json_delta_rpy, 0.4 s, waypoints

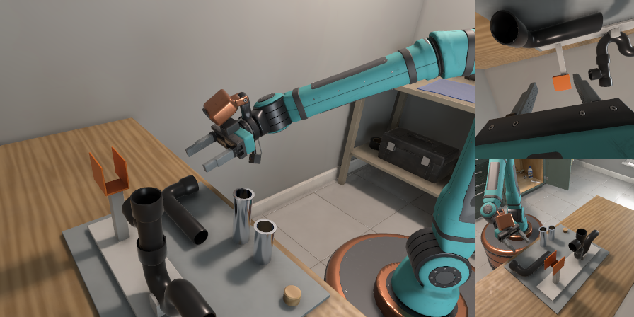R 454 -549 139, 89 -35 -30, 36 93 -1, 70. Camera 985 -118 529, -74 -46 -50, -55 84 4

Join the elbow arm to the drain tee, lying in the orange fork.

{"arm": {"position": {"x": -41.3, "y": -42.0, "z": -63.5}, "rotation": {"roll": -1.8, "pitch": -7.5, "yaw": 2.1}}}
